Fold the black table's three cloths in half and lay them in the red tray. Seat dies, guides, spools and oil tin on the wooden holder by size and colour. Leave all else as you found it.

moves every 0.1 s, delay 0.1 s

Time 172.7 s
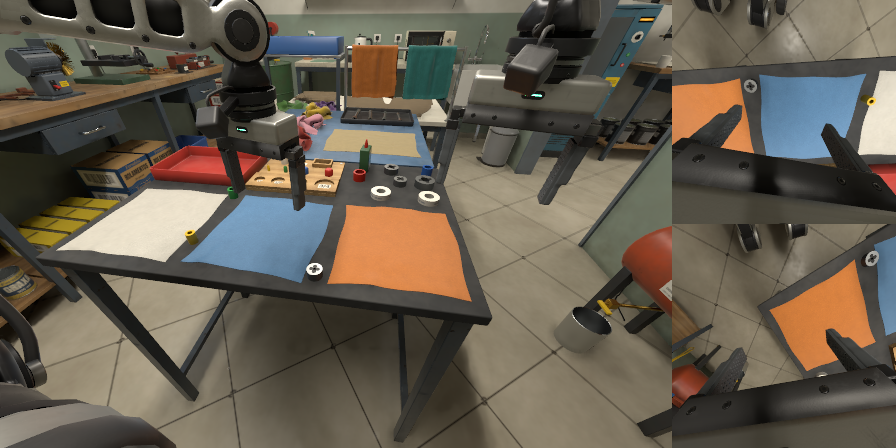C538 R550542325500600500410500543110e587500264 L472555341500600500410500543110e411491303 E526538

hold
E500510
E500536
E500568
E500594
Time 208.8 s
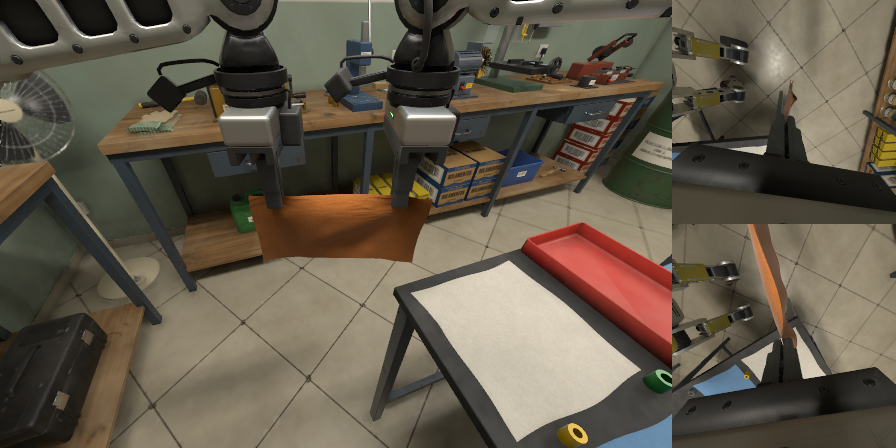C539 R521550324500600499500501600002e584493289 L479550324500600499500501600002e414507295 E500539

B500500494
B501500485
B504500476
B506500467
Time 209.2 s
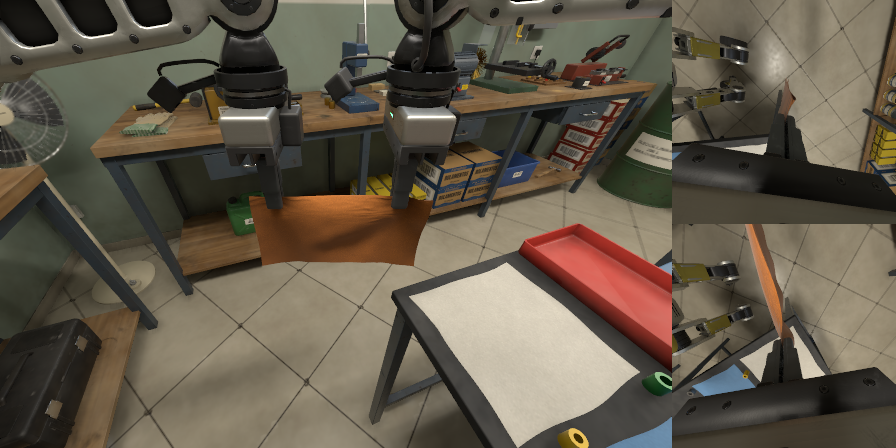C539 R521550324500600500500500600002e584494290 L479550324501600500500500600002e414507296 E500539

R501500500 B507500459
B508500451
L501500500 B509500445
B510500439
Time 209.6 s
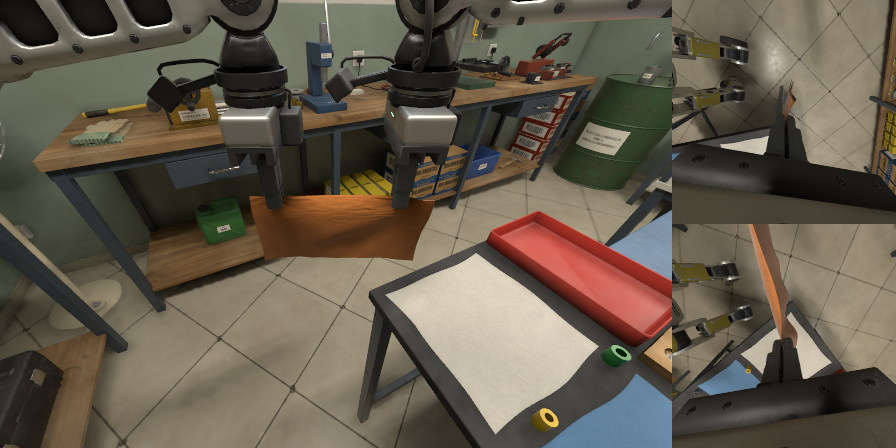C539 R521550324500600500500500600002e585494289 L479550324500600500500500600002e414507295 E500539

R501500500 L501500500500501500500 B511499433
B511499428
B511499424
B512499421
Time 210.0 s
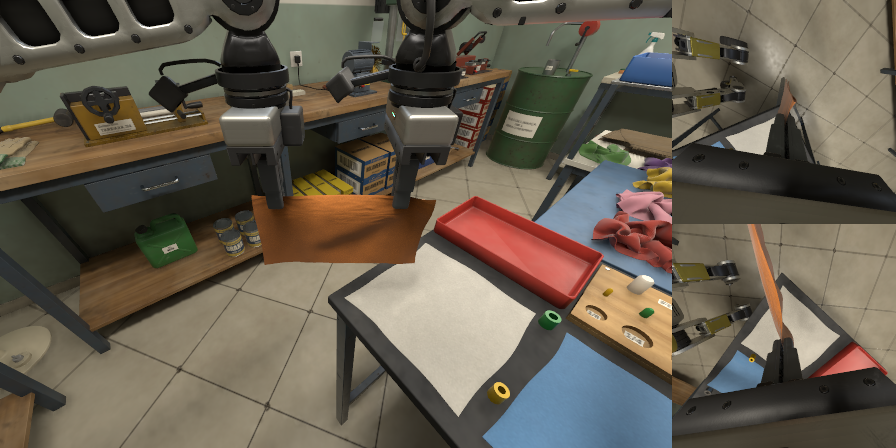C539 R522550324500600500500500600002e585494289 L479550324500600500501500600002e414507295 E500539

B513499419
B513499419
B512499419
B512499420
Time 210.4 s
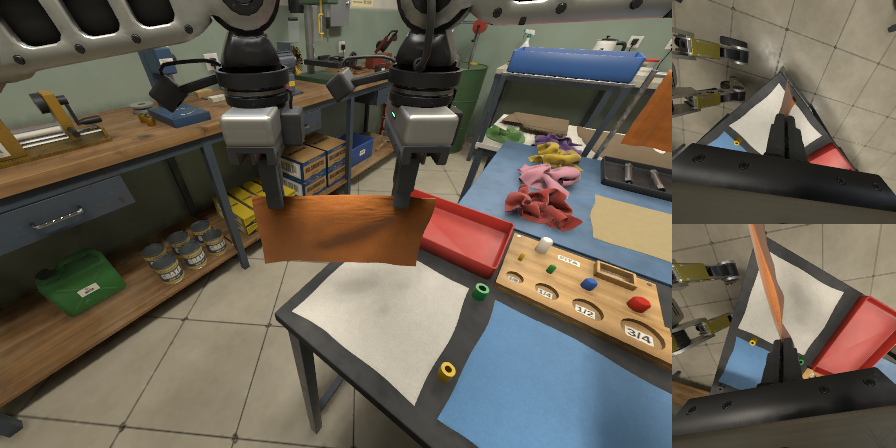C539 R522550324500600500500500600002e585494289 L479550324500600499501501600002e414507295 E500539

B512499422
B512499425
B511500428
B510500433
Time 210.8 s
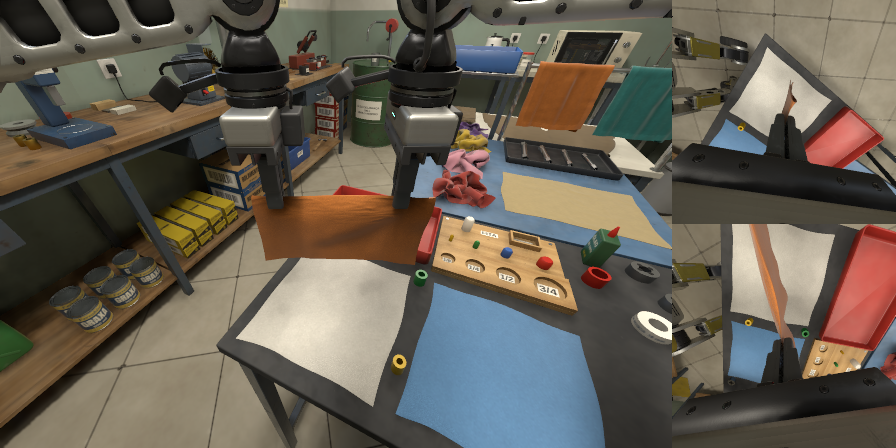C539 R522550324500600500500500600002e585494289 L479550324500600499501501600002e414507295 E500539

B509499439
B509499446
B508500453
R499500500 L499500500 B506500460
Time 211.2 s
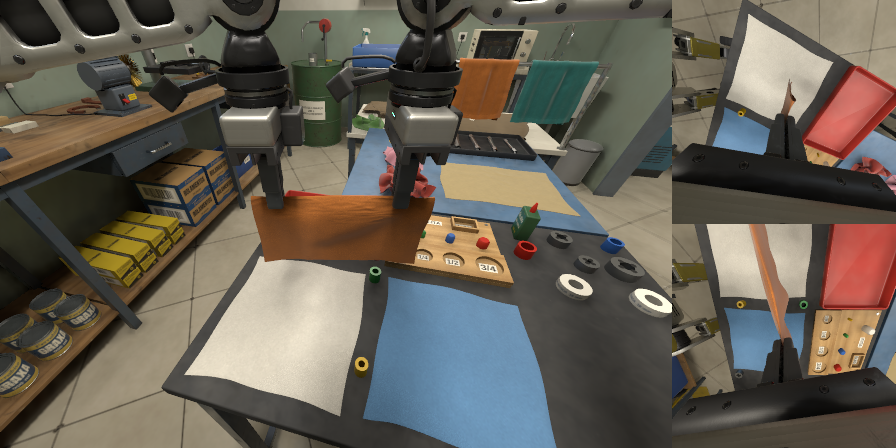C539 R522550324500600500500500600002e585494289 L479550324500600500501500600002e414507296 E500539

B504500468
B503500477
L499500500 B502500486
R499500500 L498500500 B502500494
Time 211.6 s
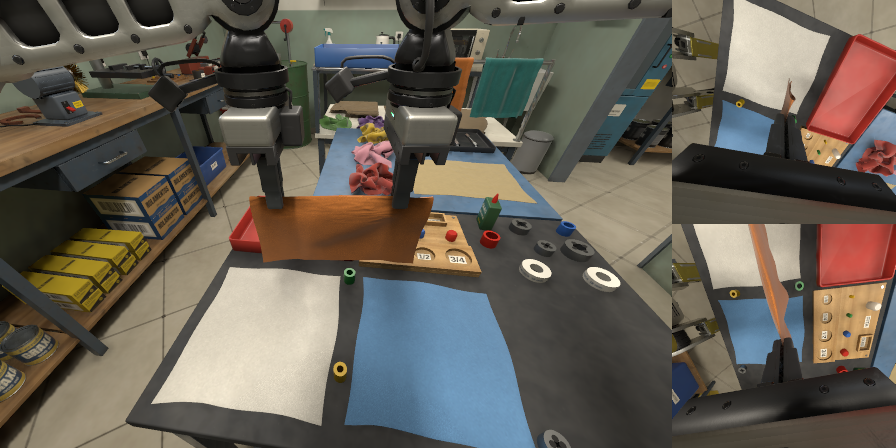C539 R521550324500600500500500600002e584494289 L479550324500600500501500600002e414507296 E500539

R499500500 B509500499
B521500501
B528500501
B524500500
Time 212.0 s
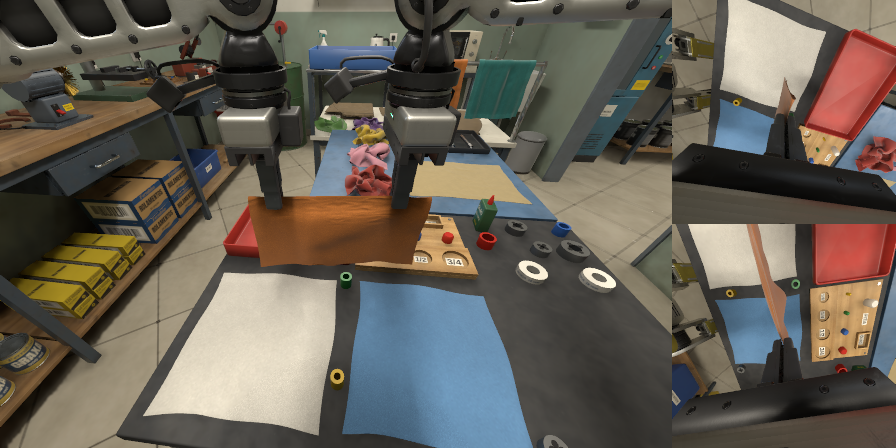C539 R521550324500600500500500600002e584494290 L479550324500600500501500600002e414507296 E500539

hold
hold
hold
hold
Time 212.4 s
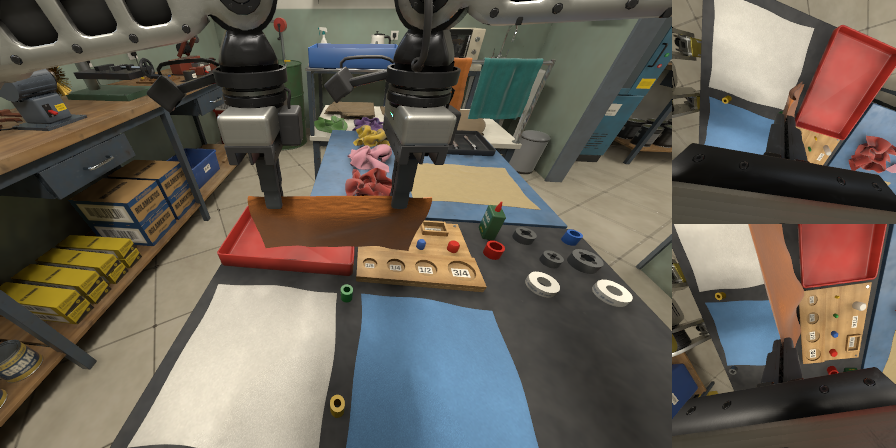C539 R521550324500600499500501600002e584494289 L479550324500600499501501600002e414507295 E500539

hold
hold
hold
hold
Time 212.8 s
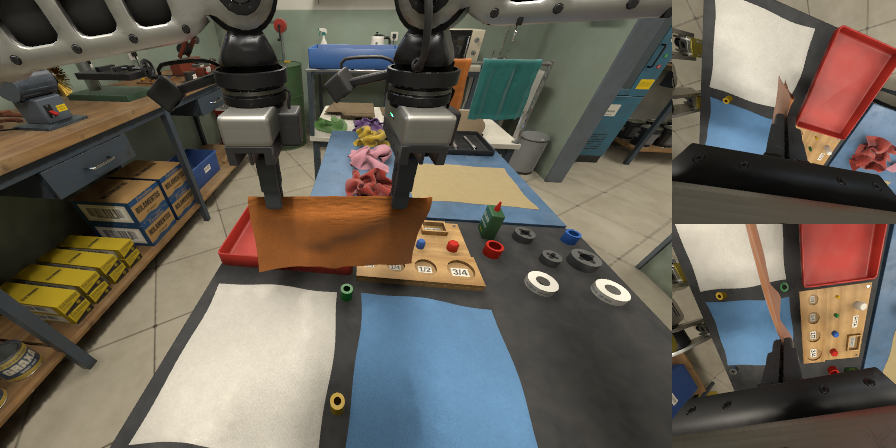C539 R521550324500600500500500600002e584494289 L479550324500600500501500600002e414507295 E500539

hold
hold
hold
hold
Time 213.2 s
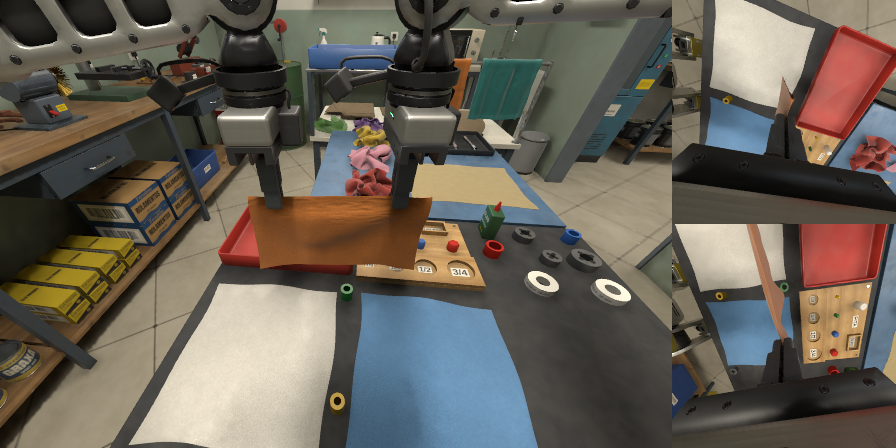C539 R521550324500600500500500600002e584494289 L479550324500600500501500600002e414507295 E500539

hold
hold
hold
hold
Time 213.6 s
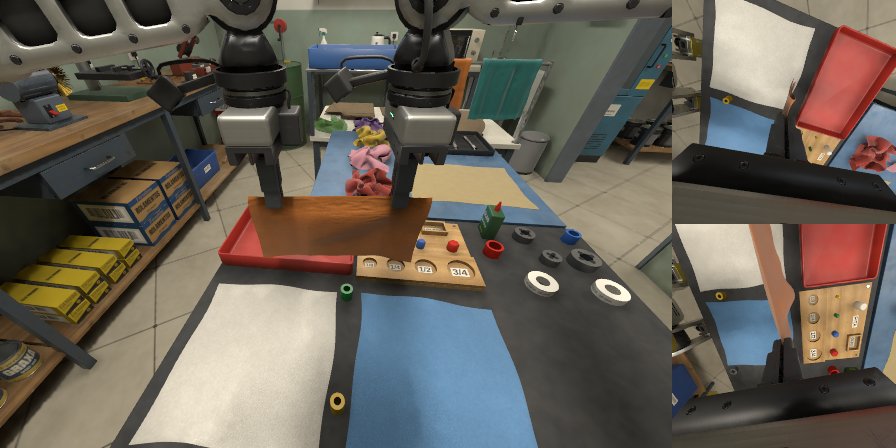C539 R521550324500600500500500600002e584494289 L479550324500600500501500600002e414507295 E500539

hold
hold
hold
hold
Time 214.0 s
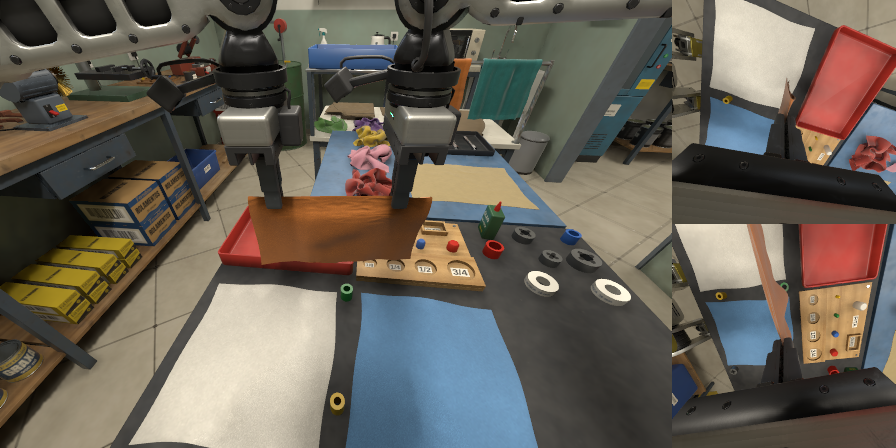C539 R521550324500600500500500600002e584494289 L479550324500600500501500600002e414507295 E500539

hold
hold
hold
hold
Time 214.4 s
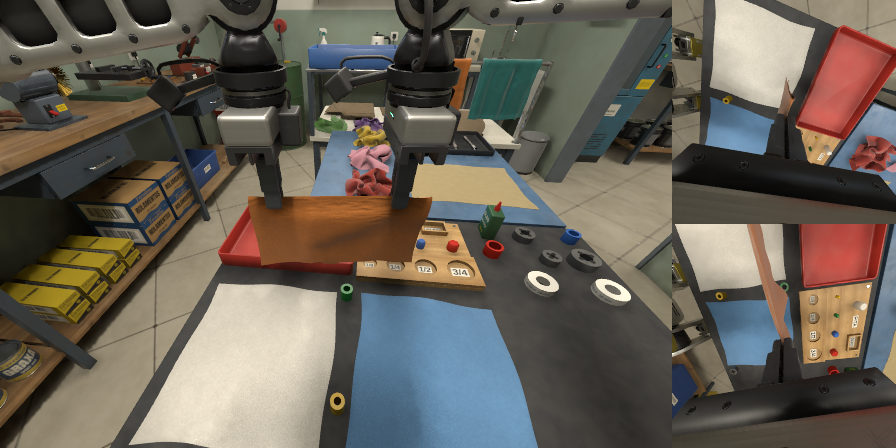C539 R521550324500600500500500600002e584494289 L479550324500600500501500600002e414507295 E500539

hold
hold
hold
R498501503 L498501503
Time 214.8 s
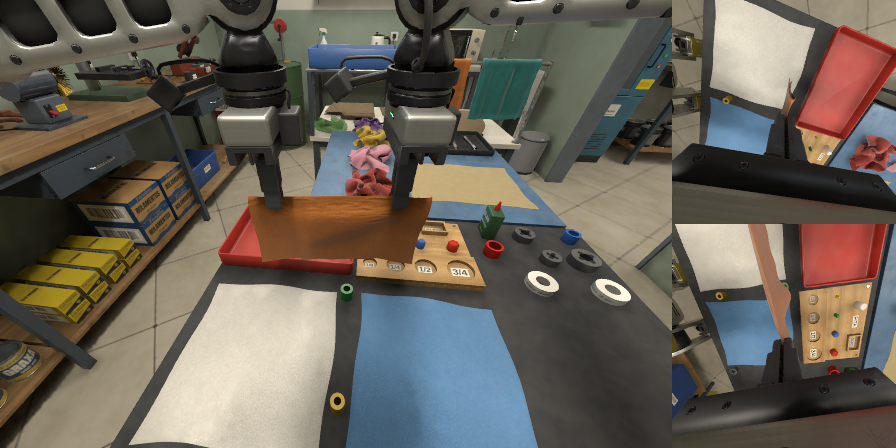C539 R521550324500600500500500600002e584494289 L479550324500600500501500600002e414507295 E500539

R495502506501501500500 L495502506501501500500
R491504510503501500500 L491504512503501500500
R488505514504501500500 L488505516504501500500
R486505516504502500500 L486506519504501500500
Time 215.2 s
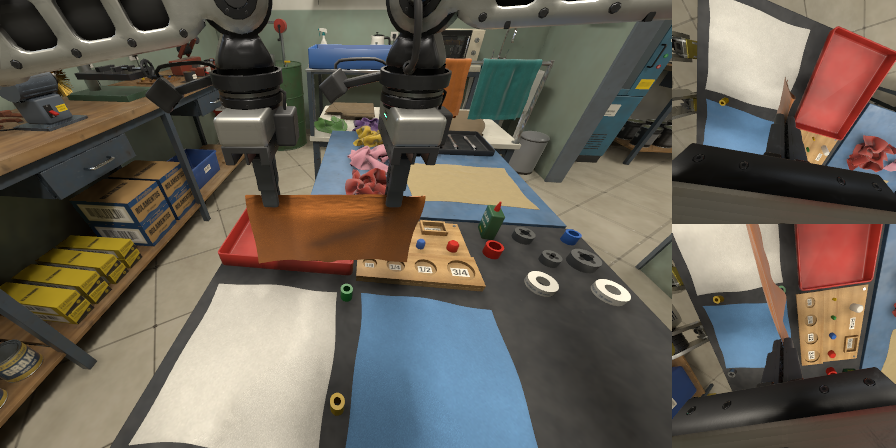C539 R519551327500600502501498600002e582494291 L477551327500600502501498600002e412508295 E500539

R485506518504502500500 L484506521504502500500
R484507519504501499500 L484506521504502500500
R484507519504501499500 L484506521505502500500
R484506518505502500500 L484506521505501500500
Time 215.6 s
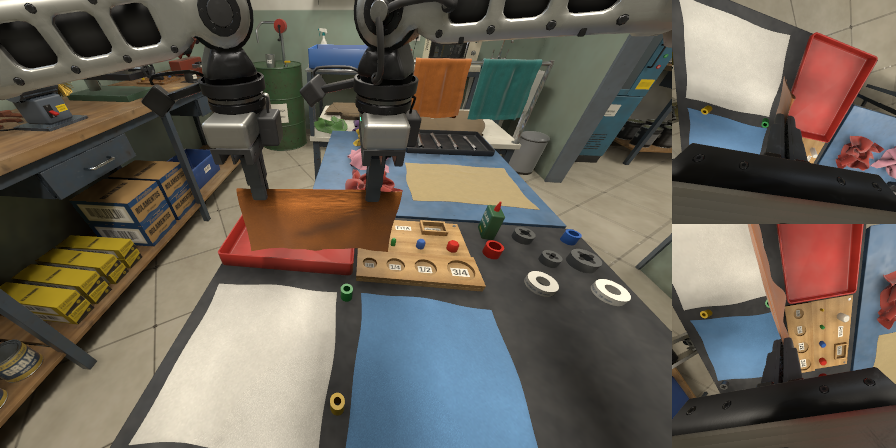C539 R513553334501600507503493600002e574495294 L470554336501600507504493600002e409511294 E500539

R485506518505502500500 L485506521504501500500
R485506518505502500500 L485506521504502500500
R484506519504502500500 L484506521505502500500e494502497
R484506519504502500500 L484506521505501500500
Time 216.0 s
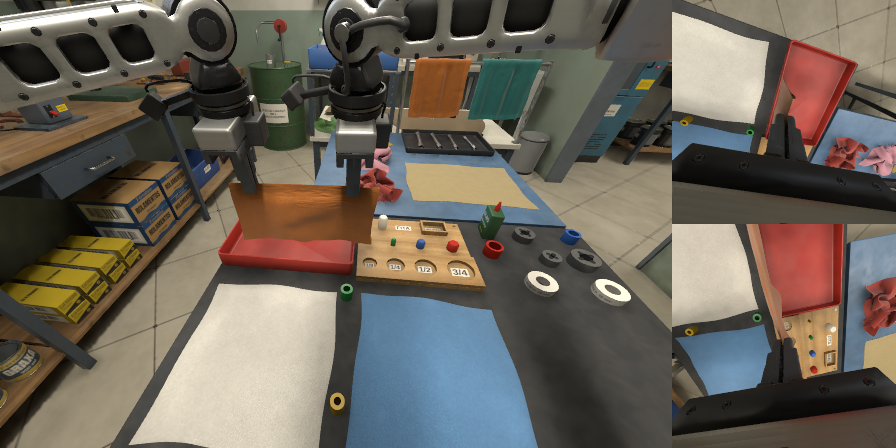C539 R506556342501599514505486599002e566497297 L463556345501599513506487599002e406513294 E500539

R485506518505502500500 L484506521505501500500
R485506518505501500500 L484507521504502500500
R485506519505501500500 L485506521504502500500
R488507520504502500500 L488506522505501500500
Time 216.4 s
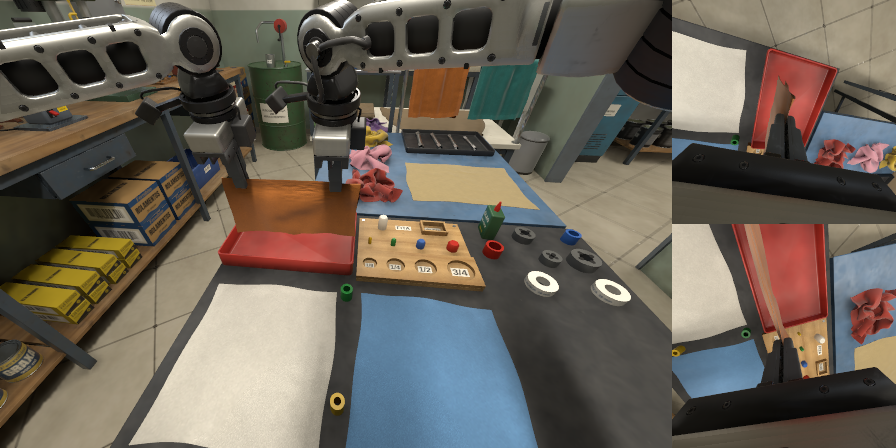C539 R499559350502598520508480598002e558500300 L457559354502598520508480598002e404515293 E500539

R492508521504501500500 L492507523505501500500
R497508523504500499500 L496509524504501500500
R501509525504500499500 L500509524504500500500
R502509525505500500500 L502509525504500500500
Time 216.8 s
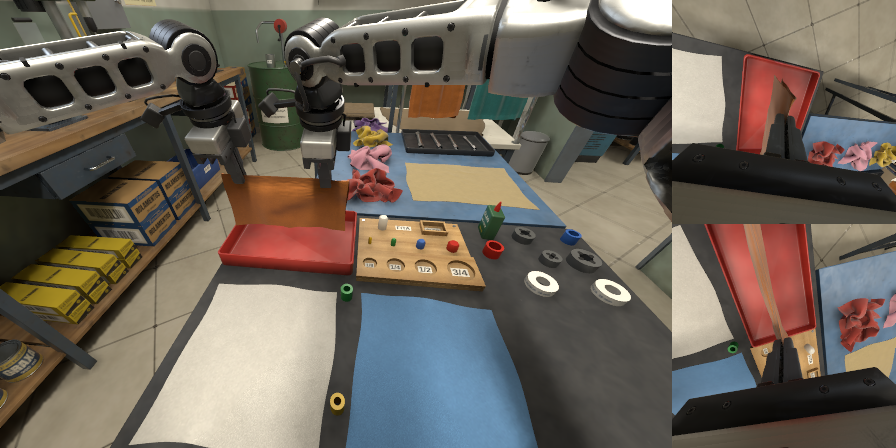C539 R495562360503597526509474596002e550504302 L453562364502597526510474596002e406518295 E500539

R503509525505500500500 L502509525504500499500e513502508
R503510524504500500500 L502510525504500499500e513502507
R502511524503500499500 L502511524504500500500e513506507
R502514522503500499500 L502514521503500500500
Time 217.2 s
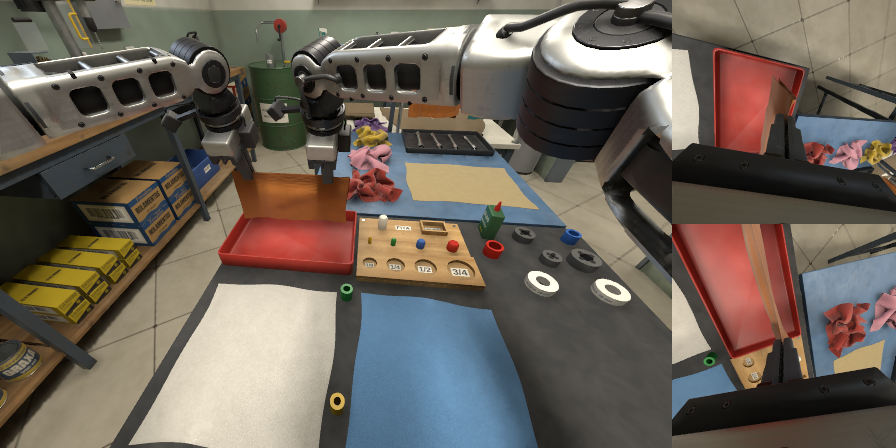C539 R496566371503595531509469595002e546510303 L454566375504595531510469594002e411520298 E500539

R502517518 L501516518
R502518515 L501518515501500500500
R502517513 L501518512
R501513509 L501514509
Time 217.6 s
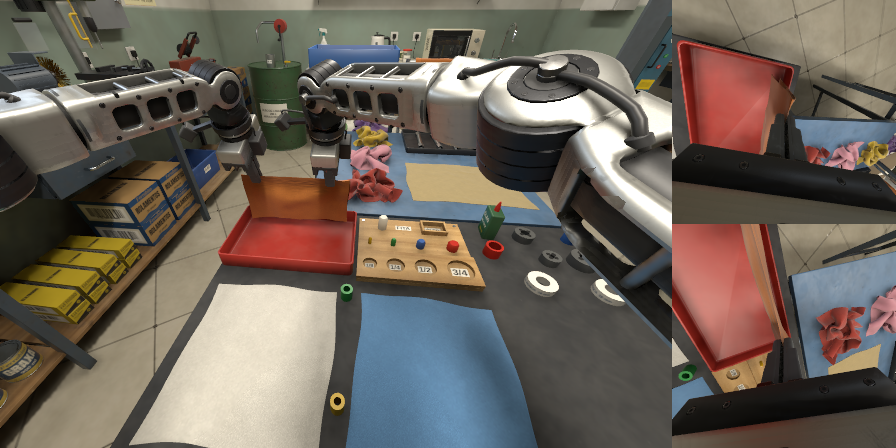C539 R497573379503594533509466594002e540518304 L454573383504594533510466594002e417524301 E500539

R501509505 L500508506
R501504503501501500500
R500501501 L500501501
hold
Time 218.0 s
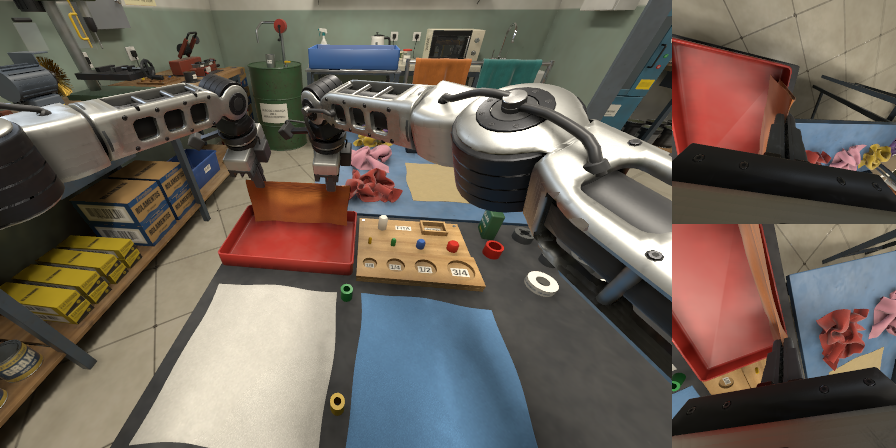C539 R497578382503594534509466594002e537522304 L455578386504594534510466594002e420527303 E500539

hold
hold
hold
hold
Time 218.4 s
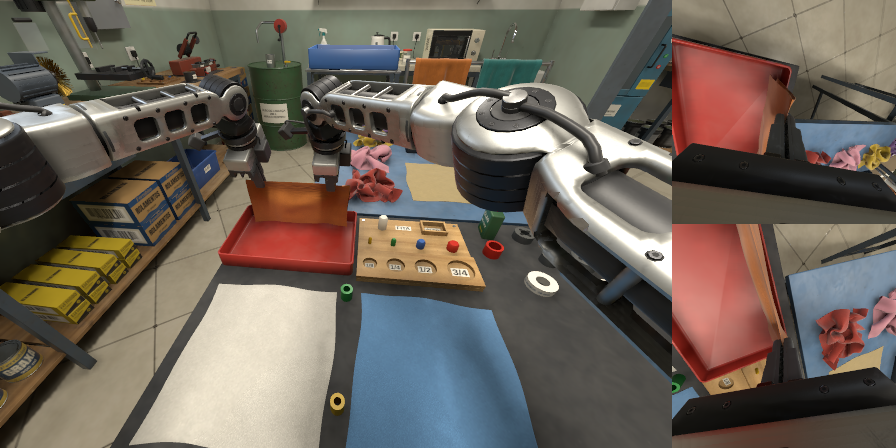C539 R497578381504594534509466593002e537522304 L455578386504594534510466594002e420527303 E500539

hold
hold
hold
hold
hold
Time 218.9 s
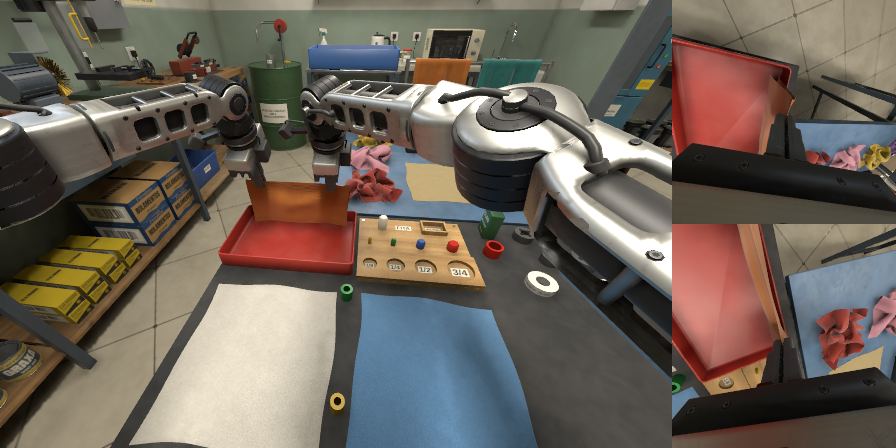C539 R497578381504594534509466593002e537522304 L455578386504594534510466594002e420527303 E500539

R500501498 L499501498
R500503495 L499503495501499500500
R500505492 L499505491
R500507489 L499507488
R499509487 L498509486
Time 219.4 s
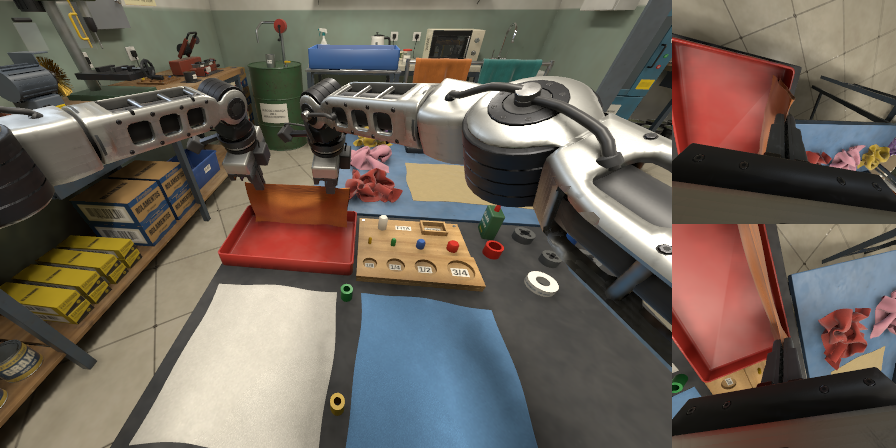C539 R497579380503594534509465593002e540521305 L455579384503594535509465593002e417527302 E500539

R499509486 L498510486
R499510486 L498510486
R499511486e507494500 L498511486
R499512487e506496500 L498512487
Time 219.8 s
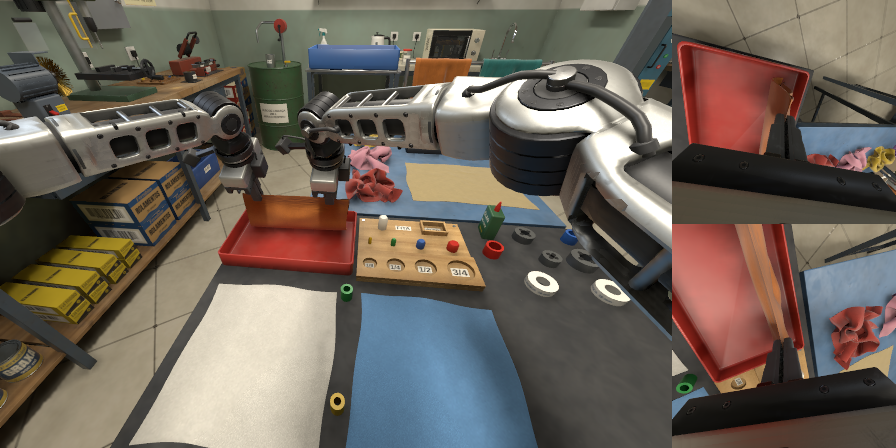C539 R496583374503594534509465593002e545518305 L454583378503594535509465593002e411528299 E500539

R499512487e505497500 L499513487
R499513487 L499513487
R499513488 L498513488
R499513489 L498513489e493501496
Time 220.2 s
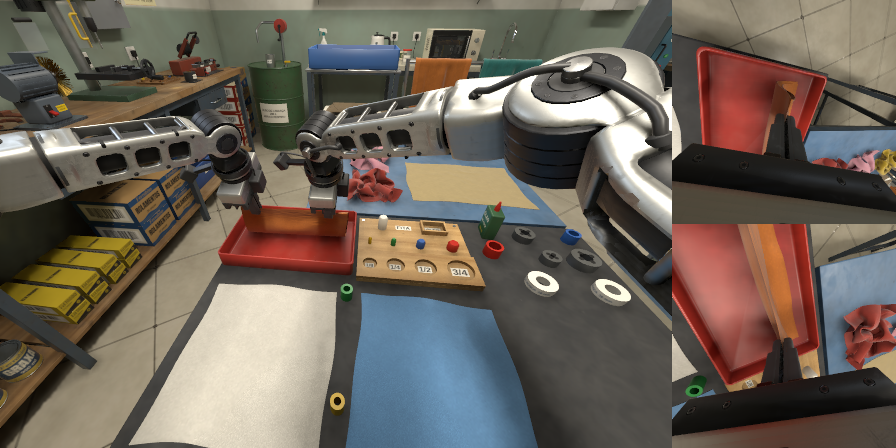C539 R496588368504594534509465593002e547517305 L453588372503594535509465593002e407530297 E500539

R500514489 L499514489
R500514489 L499514489
R499514489 L499514489
R499514489 L498514489
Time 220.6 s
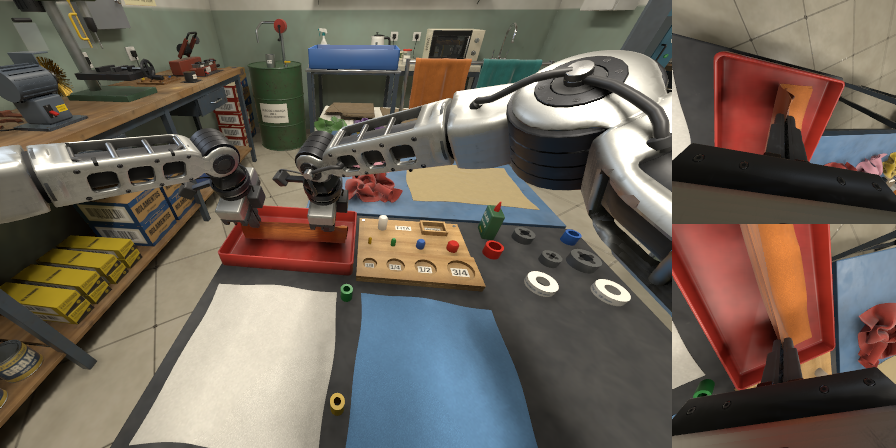C539 R495594363503594534509466593002e549517305 L453594367503594535509465593002e403531295 E500539

R499515489 L498514490
R499515490 L499515490
R499515491 L499515490
R499514490 L499514491
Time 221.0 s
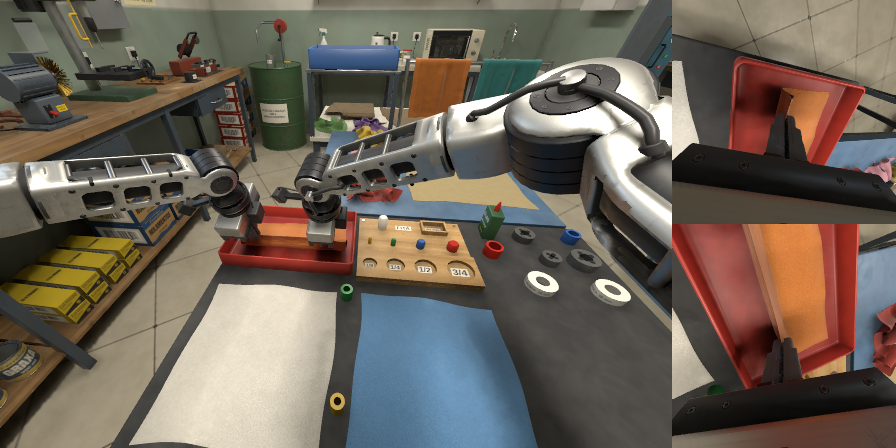C539 R495601358503594534510465593002e549519306 L452601362503594534509465593002e401534293 E500539

R500512491 L499513492
R500509494 L499510494
R500507496 L499507495
L499507497
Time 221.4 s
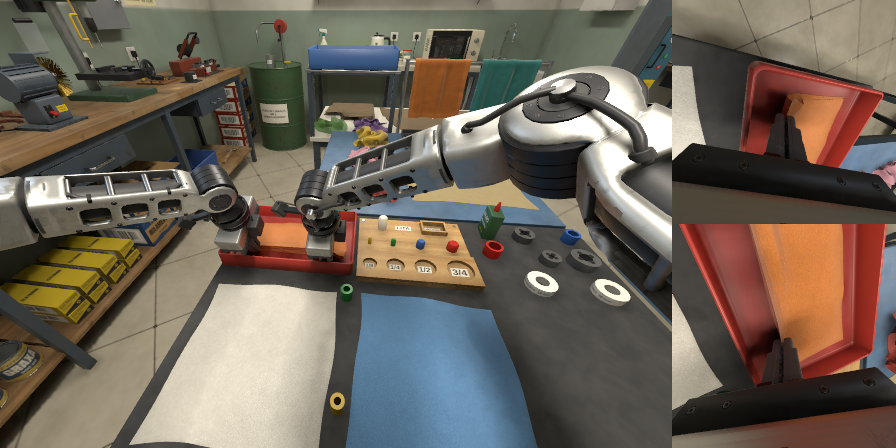C539 R494605355503594535509465593002e548520306 L452605359503593535509464593002e399536292 E500539

hold
hold
hold
hold
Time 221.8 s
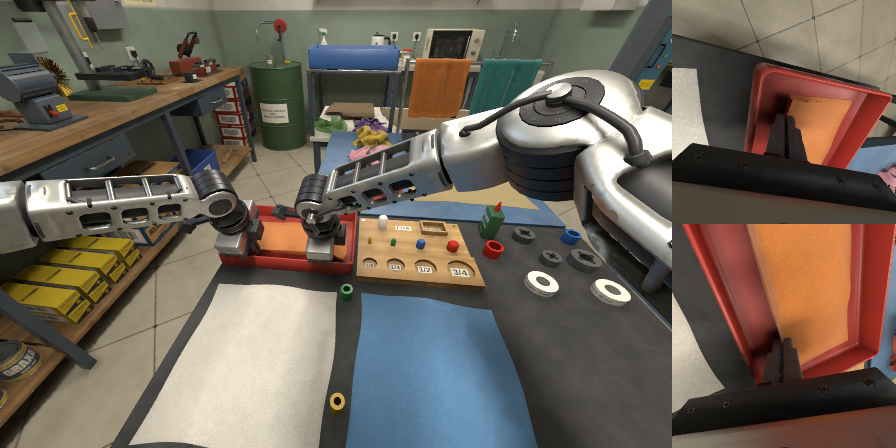C539 R494607354503594534509466593002e548520306 L452607358503594535509465593002e399537292 E500539

R500499500500499500510 L499499501500500500510
R500499500500499500513 L500499501500500500512
R500498501 L500498501
R500498501500500500507 L501498501500500500508
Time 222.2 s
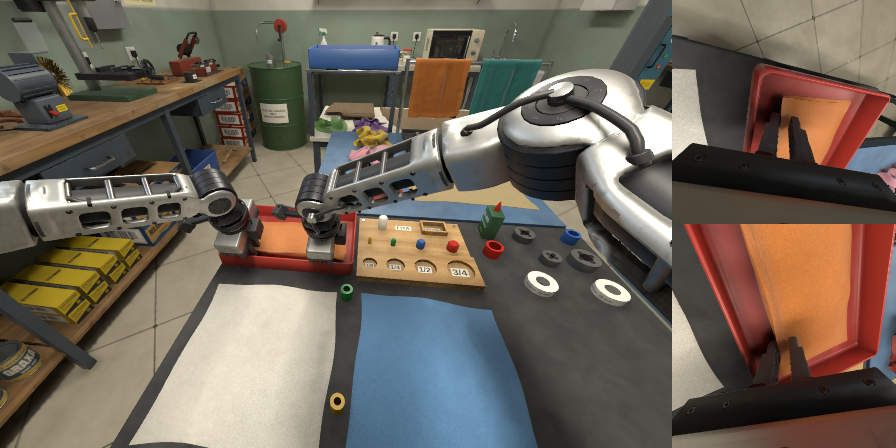C539 R494606354503594534508466594015e549520306 L452607359503594534509465593014e399537292 E500539

R500498500 L500498501
hold
R500499500 L500499501
hold
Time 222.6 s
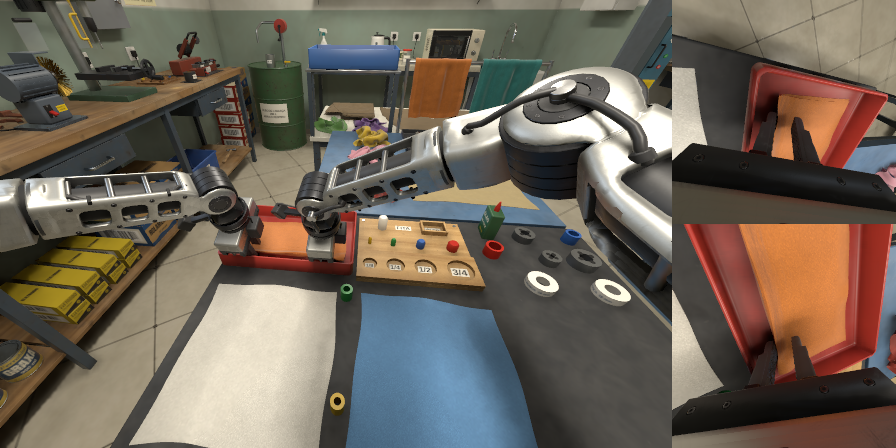C539 R494606355503594534509466594022e549520306 L452606359503594534509465593022e399536292 E500539

hold
hold
R499498500 L500498499
R499495499 L500495498499501501500
R499490498499500500500 L500490498
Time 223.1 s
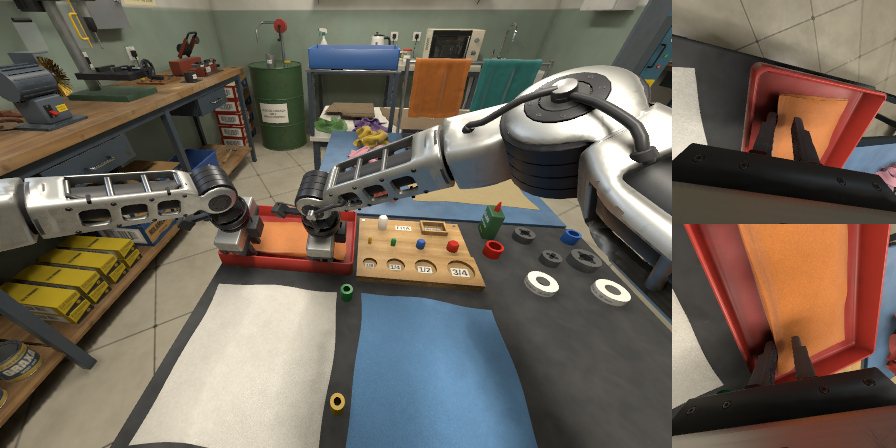C539 R494605355503594534509466594022e549520306 L452605359503594534509466593022e399536292 E500539

R500486498499500501503 L500485497
R500481498498500501500 L500481497498500500500
R500477497497501500500e503494500 L500477497496500500503e500486500
R499475495495501500500e503488497 L500474495495500500500
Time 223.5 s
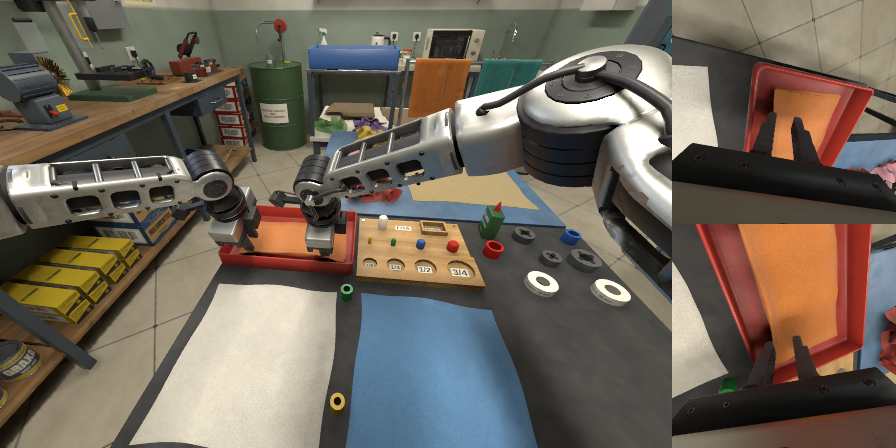C539 R494598354503595532509468594025e551516305 L452598358503595532510468594023e399533291 E500539

R499476491494500501503e503485496 L499475490494500501503
R498481482493499501500 L498482481493500501500
R497489472493500500504 L497490472493500501504
R495495465494500500500 L495495465494499500500
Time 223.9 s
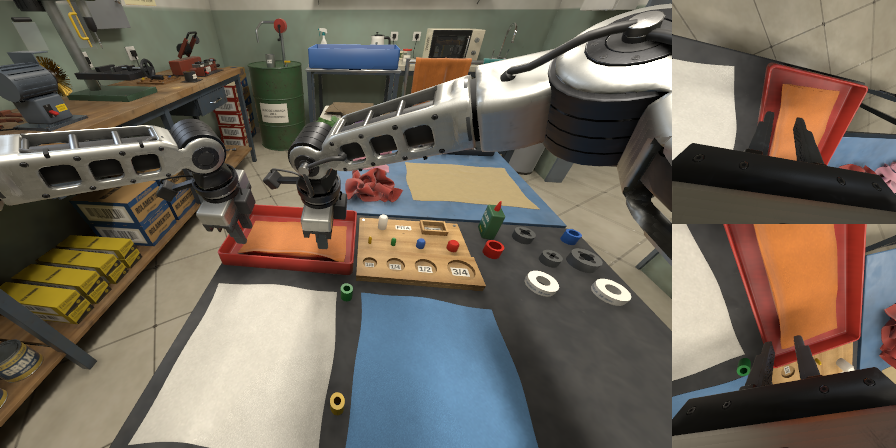C539 R493589348502597523509477597032e552511304 L451589351502597523510477597032e398528291 E500539

R494498461494500500504 L494498461495499500504
R495500460494500501500 L495500459494500501500
R496500460495500501505 L495500459494500501504e487496486
R495500459494499501500 L495500459494500500500e486495484
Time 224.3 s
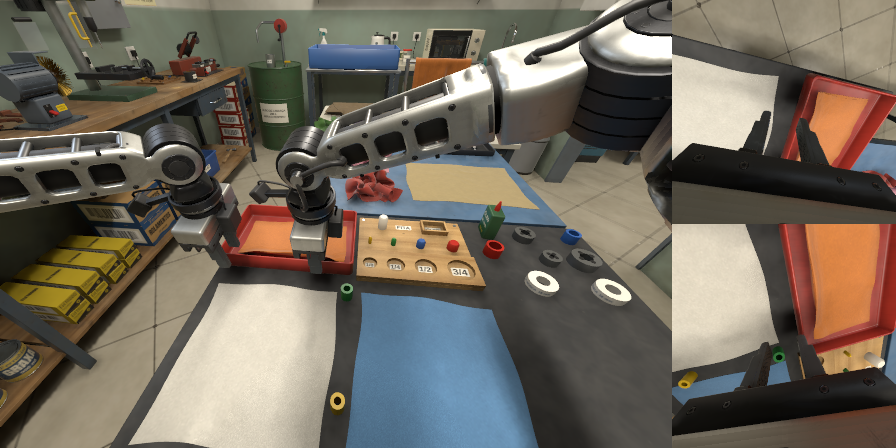C539 R491588331501599515509485598041e555507303 L449588334501599515510485598040e391527284 E500539

R494500459494499500504 L495500459494500500505
R495500460494500500500 L494500459494500501500
R495500460494500500504 L495500460494499501503
R495500462494500501500 L495500461494499500500
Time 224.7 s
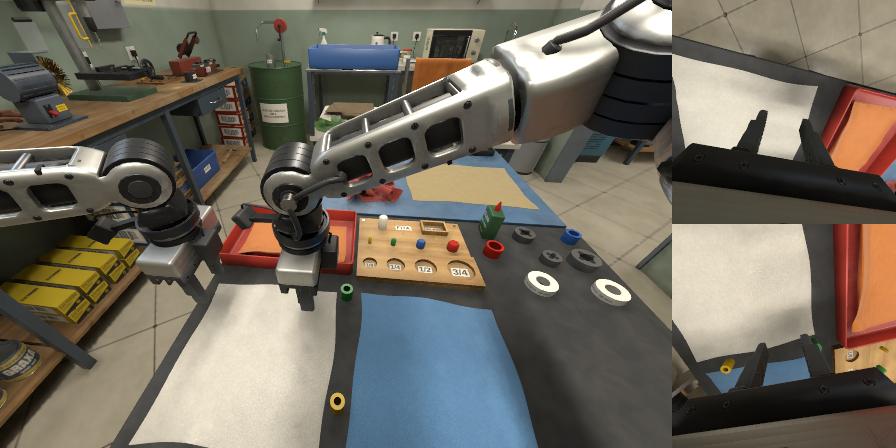C539 R489588313500600507509493599049e555505302 L447588316500600507509493599048e385526277 E500539

R495500465495500501500e496495498 L496500465495500500500
R497499474496500500500e496495498 L497500474496500501500
R498500484e497497499 L498500483497500501500
R499500492 L499500492498500500500
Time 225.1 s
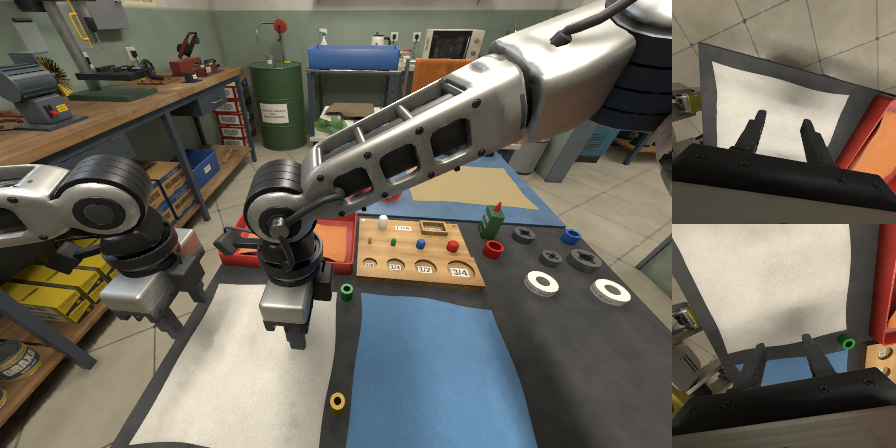C539 R487588300500600500509500600049e553503301 L445588303499600501509499600048e381527271 E500539

R500500497499500500500 L499500498499500500503
L500500500
hold
hold
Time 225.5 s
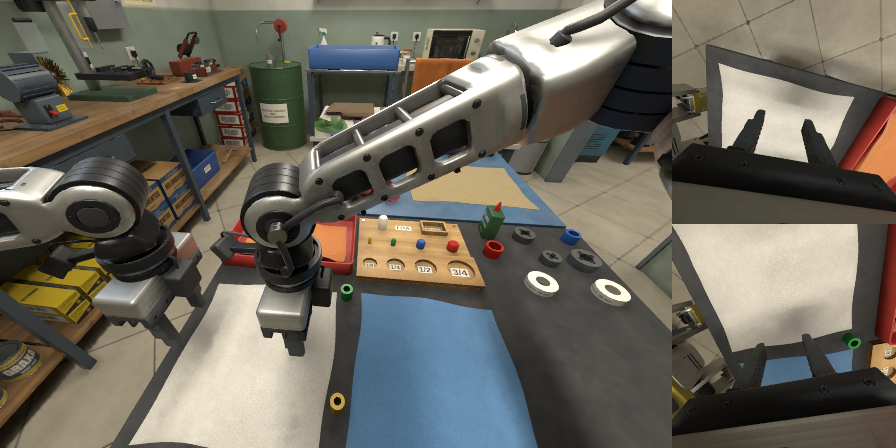C539 R487588298500600499509501600049e553503301 L445588302499600499509501600051e380527271 E500539

hold
R500503501 L500503500
R500507501 L500507501
R499512500 L500512501
R499515500 L500515501
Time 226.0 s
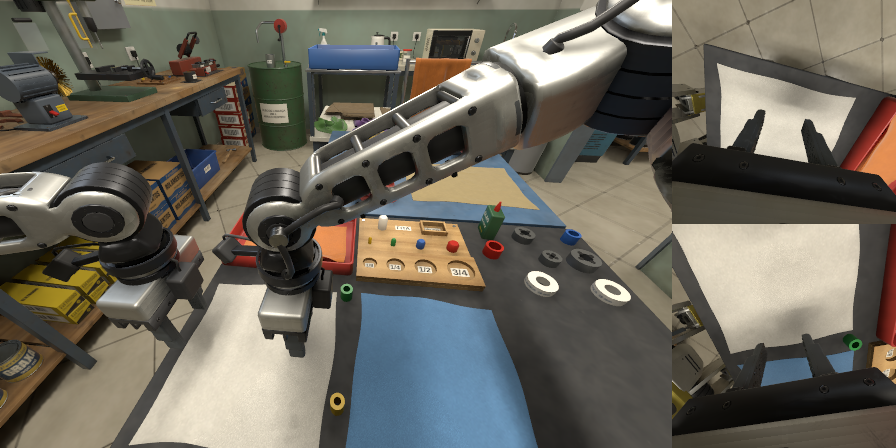C539 R487590299500600499509501600049e553504301 L445590302499600499509501600051e381528271 E500539

R500519501 L500519501
R500521502 L500521501
R500522501501499500500 L500522502501500499500
R500522501 L500522502
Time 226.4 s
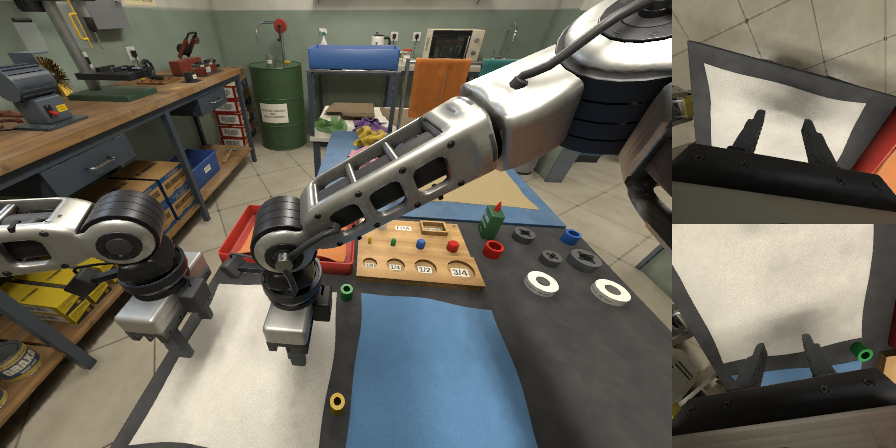C539 R487598299500600499509501600049e551508303 L445598302499600499509501600051e381531272 E500539

R499520501 L499520501
R500518501 L500517501
R500513500 L500512501e502501503
R500508500 L500508500
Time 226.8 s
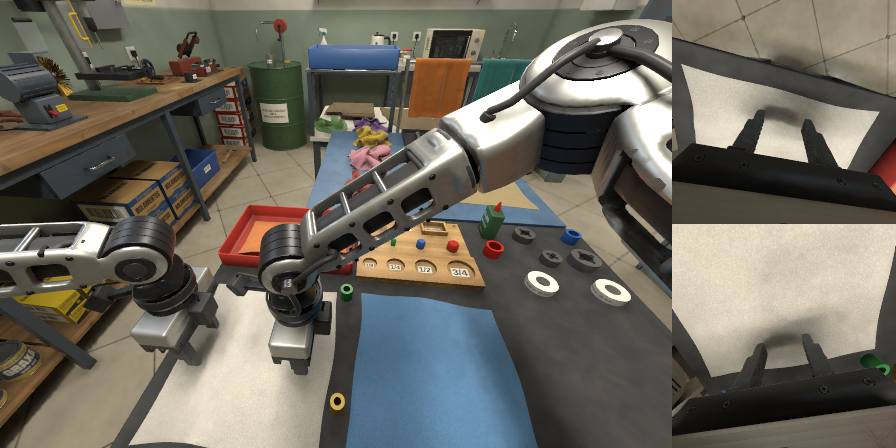C539 R487607299500600500508500600049e548513304 L445607303500600500509500600051e381534272 E500539

R500503500 L500504500
hold
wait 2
R500501500
R500502500 L500501500
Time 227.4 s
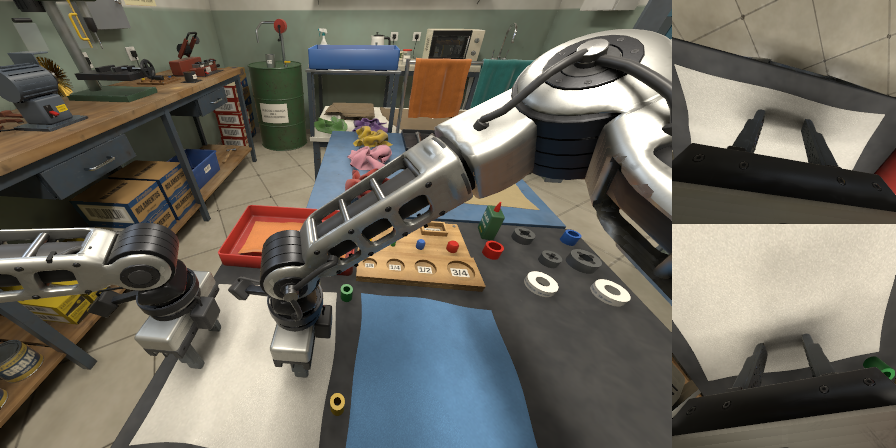C539 R487608299500600500508500600049e547514305 L445608303500600500509500600051e382534273 E500539

R500503500
R500503500
R500503500 L500501500
hold
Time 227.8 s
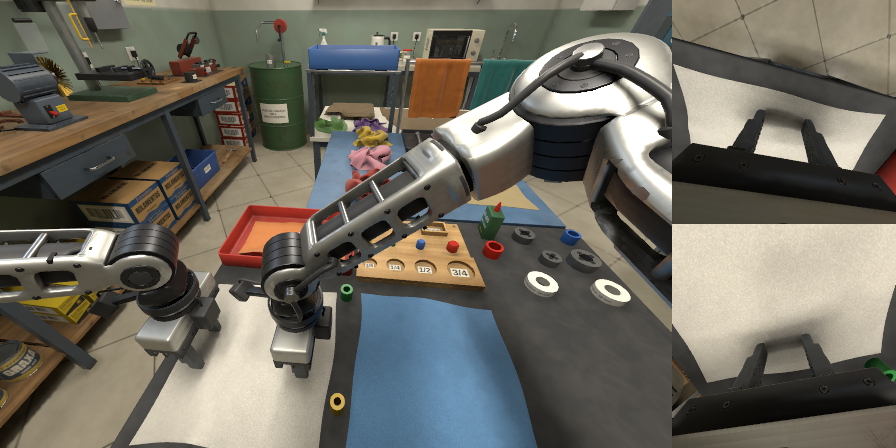C539 R487609299500600500508500600049e547515305 L445609303500600500509500600051e382535273 E500539

R500503500 L500501501
L500502501500500500497
L500502500500500500508
hold
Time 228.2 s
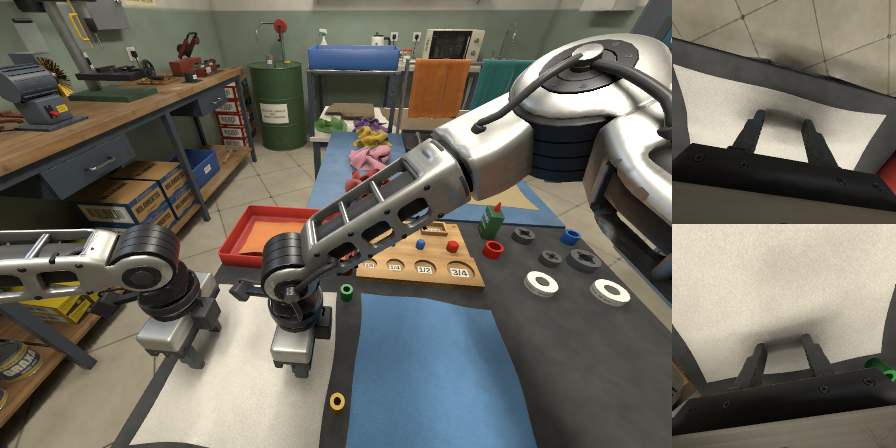C539 R487609300500600500508500600049e547515305 L445609303500600500509500600049e382535273 E500539

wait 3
R500502500
R500502500500500500494 L500502500500500500494
hold
R500503501
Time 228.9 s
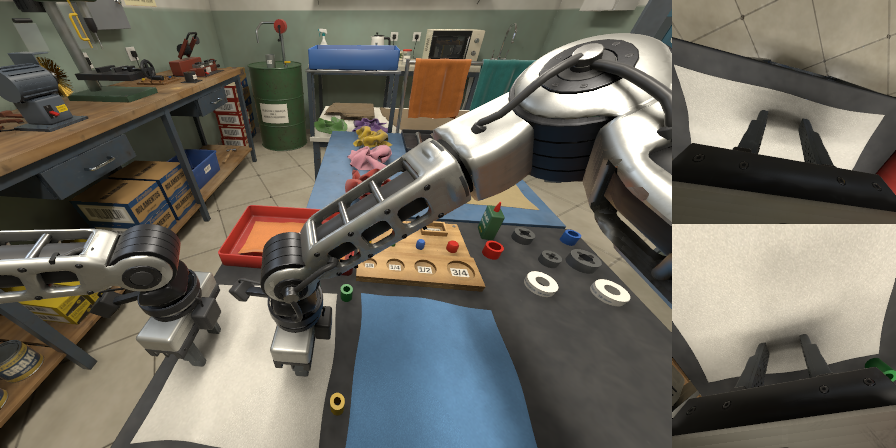C539 R487609299500600500508500600044e547515305 L445609303500600500509500600044e382535273 E500539

hold
R500503501500500500493 L499502500500500500494
hold
hold
R500502500 L500503501
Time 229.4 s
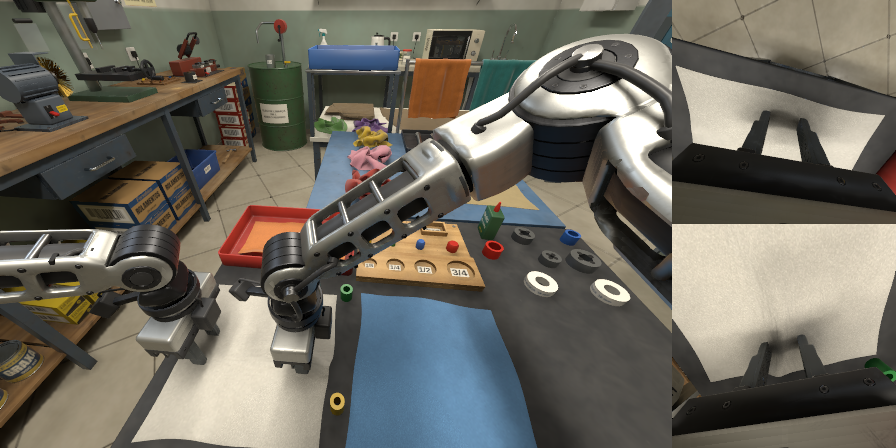C539 R487609300500600500508500600038e547515305 L445609303500600500509500600038e382535273 E500539

R500502500500500500494 L500503501500500500494
hold
R500503501 L499502500
hold
R501503501500500500494 L499502501500499500494
